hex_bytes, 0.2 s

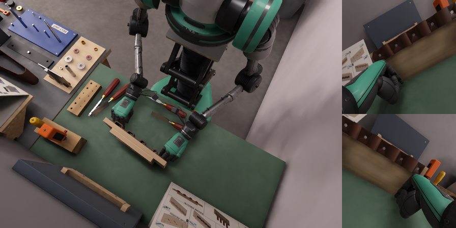R -186 893 245, -19 80 -56, -47 -58 -66, 0, tips 21 44 80, 17 48 124, 6 44 74, -10 40 66, -22 39 60. L -10 893 121, -47 81 -35, 47 57 67, 0, tips 21 -44 80, 17 -47 124, 6 -44 75, -10 -40 66, -22 -39 60. Base. Camera 1732, 3 94 33, 100 -4 0

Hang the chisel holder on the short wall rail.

7EC8AA877800800800FFF8008008008008008008008008008008008008008008007E875687280380180EFFF800800800800800800800800800800800800800800800800800800
